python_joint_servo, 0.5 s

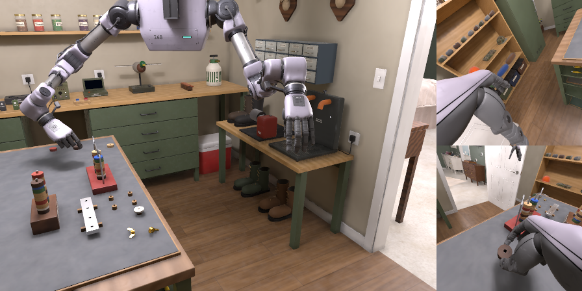R joints -20 54 97 96 -71 -53, 266 -408 98, -37 22 -90, 59 81 -4, 14, tips 15 27 125, 22 67 126, 5 44 67, -12 42 60, -27 39 54. L joints 24 25 91 25 -78 0, 592 424 254, 0 0 -100, -100 0 0, 96, tips 15 12 123, 26 -105 124, 5 -106 125, -16 -106 122, -40 -102 103. Torso joints 754. Base. Camera 1496 253 584, -93 -4 -36, -5 100 0
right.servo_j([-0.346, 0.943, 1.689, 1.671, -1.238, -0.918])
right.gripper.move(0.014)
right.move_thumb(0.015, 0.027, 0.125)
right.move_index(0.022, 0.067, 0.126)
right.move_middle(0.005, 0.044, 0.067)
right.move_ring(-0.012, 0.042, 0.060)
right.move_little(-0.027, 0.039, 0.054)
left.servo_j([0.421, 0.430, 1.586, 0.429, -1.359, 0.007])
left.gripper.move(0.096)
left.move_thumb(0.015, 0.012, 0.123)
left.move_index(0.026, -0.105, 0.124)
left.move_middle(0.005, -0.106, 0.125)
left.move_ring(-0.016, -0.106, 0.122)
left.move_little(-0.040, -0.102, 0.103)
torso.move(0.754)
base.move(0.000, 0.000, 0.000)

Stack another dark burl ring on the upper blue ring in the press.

right.servo_j([-0.158, 0.767, 1.822, 1.428, -1.295, -0.517])
right.gripper.move(0.000)
right.move_thumb(0.016, 0.032, 0.124)
right.move_index(0.022, 0.062, 0.124)
right.move_ring(-0.011, 0.041, 0.060)
